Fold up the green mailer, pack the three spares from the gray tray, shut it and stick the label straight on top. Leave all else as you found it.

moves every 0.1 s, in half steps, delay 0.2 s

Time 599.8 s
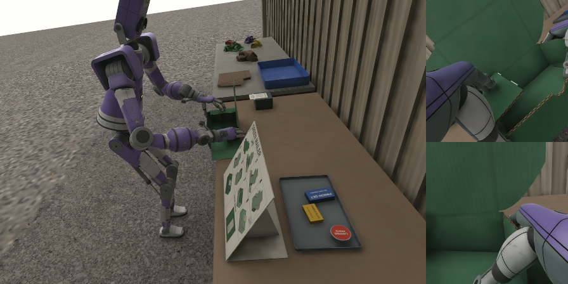C532 R505681550532567567594469486096t527487623i520599626m504606625r487607622e402636492 L483667596534593489411536528096t515513622i523395624m504394625r488393622e395642667

Rt472509500 L497518516512538527500t499497501i499498499m501502501
L492514529507546514500i498498499
L491512537503550508500m501503501
L496512540502552505500m500503501r500503501
Ri501494502 L505510530502540505500t499500500r500504501
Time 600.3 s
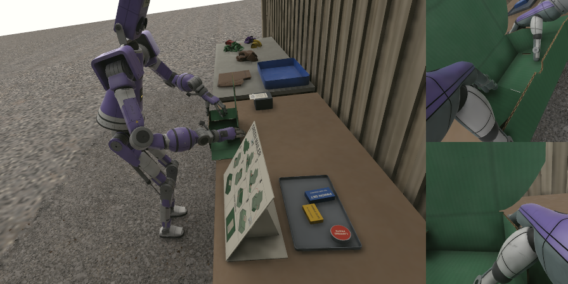C532 R505681550532567567594470486096t527487623i521597626m504606625r487607622e402636492 L482670599511599493422513561096t516512623i521398625m504392625r487390621e413632676

Rt472508499 Lt500501500r500505501
Rt471508499 L502506510501504503500m500503501r500505502
Lr500505502
Lr500506502
Rt471509499 L504506506t500495501i500499500r500505501
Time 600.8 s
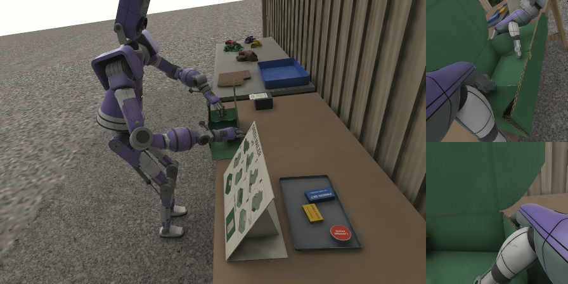C532 R505681550532567567594470485096t526486623i521600626m504606625r487607622e402636492 L481671603507599491438512578096t515511623i521398625m504393625r487391621e417622684

L510504507502508501500i500501500m500501500r500503501
Ri501493501 L518502508502522501500t500489503i500503501m500502500
Rt471510499 L527500507501532503500
L530498506501536503500t500492501i500503501m499503500
Rt472509499 L526498505502534501500t500496500r500501500
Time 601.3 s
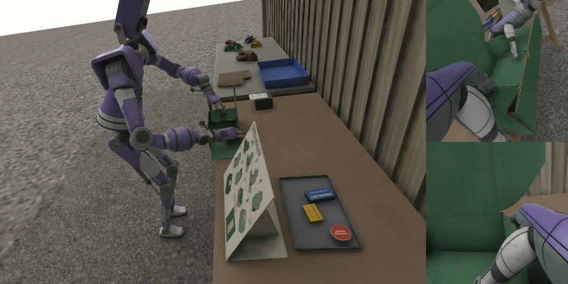C532 R505681550532567567594470485096t526486623i521599626m504606625r487607622e402637492 L482671603507599491444511582094t515506625i521399626m505395626r488393622e420620685

L521500502502526501500
L515504500502520501500m500501500
Rt473509500i501494502 L512506498504518502500m500501500
L510508498504518502500t500499500i500501500
Rt475508500i501492502 L510506496504516502500
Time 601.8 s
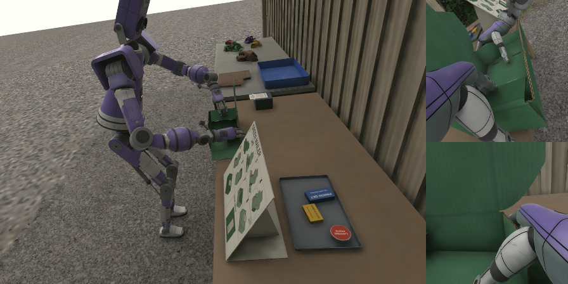C532 R505681550532567567594470485096t526487623i521598626m504606625r487607622e402637492 L488670604504599491470510595084t515498626i521401626m504397625r488394622e428617682

Ri502492502 L508508497504516502500i500501500m500501500
Rt474509500 L508508497504516502500t500499500i500502500
L510508498504516502500m500502500
Rt473509500 L508506497504516502500t500499500
Ri501492501 L508508497504514500500i500502500
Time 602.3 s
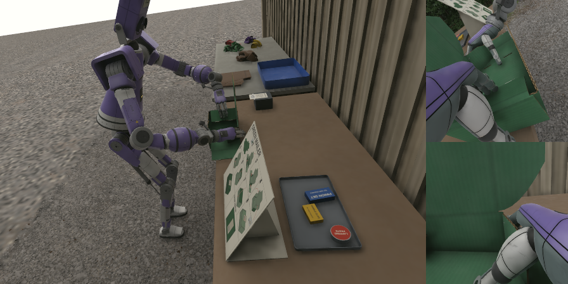C532 R505681550532567567594470485096t527486623i521600626m504606625r487607622e402636492 L490672603501600493484507598081t515497626i521402626m504398625r488394622e432617678

L507510499506510501500m500501500
Rt473510500i500494501 L504512500506508501500t500499499i500502500
L506510502506506501500m500501500
Rt472510500i500495502 L506510502504506500500t500499499i500502500m500501500
Ri501493502 L506512501504508500500t500497500i500504500m500503500
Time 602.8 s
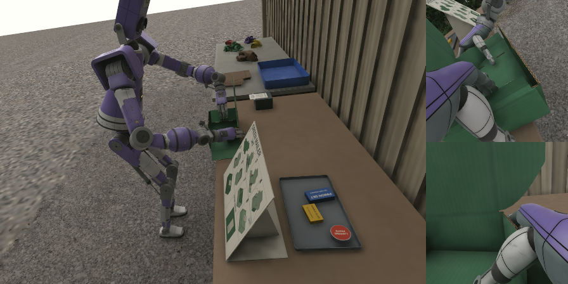C532 R505681550532567567594470486096t527487623i521598626m504606625r487607622e402636492 L491673603500600497495503600078t515495625i521403626m504400625r488394622e436617675

Rt473510500 L504514500504506502500t500497500i500505500m500504500
Rt473511500 L504514502504504502500t500496500i500505500m500504500
L503514503t500497500i500504500m500503500
Rt473512500i501493501 L505516504503502499500t500496500i500504500m500503500
L504518506500502500500t500496500i500505500m500503500
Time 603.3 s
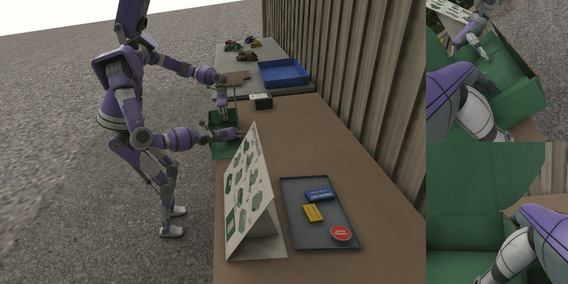C532 R505681550532567567594470485096t527486623i521599626m504606625r487607622e402636492 L492676603500600500500500600070t515491625i521408626m504405625r488394622e438618672

Rt473513500 L503518503500502500500m500503500
Rt473512500i501492502 L503514503t500497499i500505500m500504500
Ri501491502 L502510505t500497499i500505500m500504500
Ri501491502 Lt500496499i500505500m500504500
Rt474511501i501492502 L502502505t500496500i500506500m500504500
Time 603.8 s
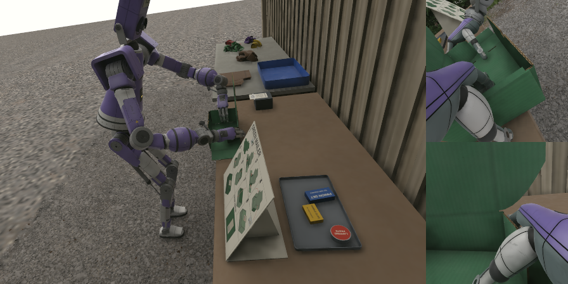C532 R505681550531567567594470486096t527487623i521598626m504606625r487607622e402636492 L492679604500600500501500600062t515487625i521411625m504409625r488394622e438619671

L502498505t500496500i500506500m500504500
Rt476511501i501493502 L502498505t500497500i500506500
L503498503500502500500t500497500i500506500m500503500
Lt500497500i500506500m500503500
Rt475511501i501491502 L502500501i500506500m500503500
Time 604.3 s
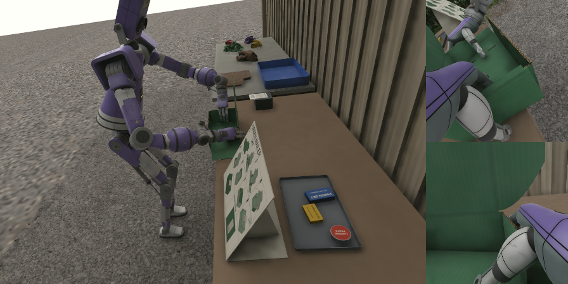C532 R505681550532567567594470485096t527487623i521600626m504606625r487607622e402636492 L492679605500600500501500600050t515481624i521416625m504415625r488394622e438619672

Rt475512501 L502500501t500497500i500506500m500503500
Rt474512501i501492502 Lt500497500i500506500m500503500
Ri501493501 L502498501t500495499i500507499m500503499r500501500
Lt500494498i500507499m500504499
Rt473512500 Lt500494498i500508499m500504499
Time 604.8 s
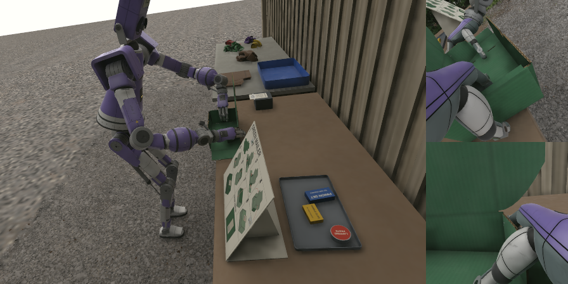C532 R505681550532567567594470485096t527487623i521600626m504606625r487607622e402636492 L492679605500600500502500600043t515477624i521420626m504419625r488394622e438618672

Ri501493502 L501500503t500494499i500508499m500503500r500501500
Rt472511500i501492502 Lt500495499i500508499m500503500
Ri501492502 Lt501494499i500508499m500503500r500501500
Rt473511500i501492502 L502500501t501494499i499508499m500504500r500502500
Lt501494499i499509499m500504500
